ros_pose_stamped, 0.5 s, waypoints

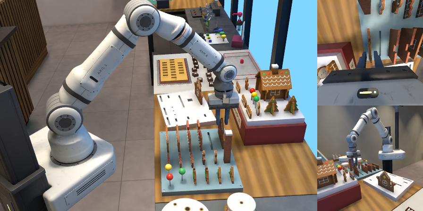R 536 -322 95, 0 0 -100, -65 76 0, 21. Base. Camera -428 -853 874, 63 56 -54, 64 -77 -6
pose: {position: {x: 0.5362, y: -0.3219, z: 0.0955}, orientation: {x: 0.348, y: -0.937, z: 0.001, w: 0.001}}
gripper: {position: 0.0213}
base: {forward: 0.0000, left: 0.0000, turn_left: 0.000}

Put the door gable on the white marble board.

pose: {position: {x: 0.5362, y: -0.3219, z: 0.0935}, orientation: {x: 0.348, y: -0.937, z: 0.001, w: 0.001}}
gripper: {position: 0.0003}
base: {forward: -0.0001, left: 0.0000, turn_left: 0.000}
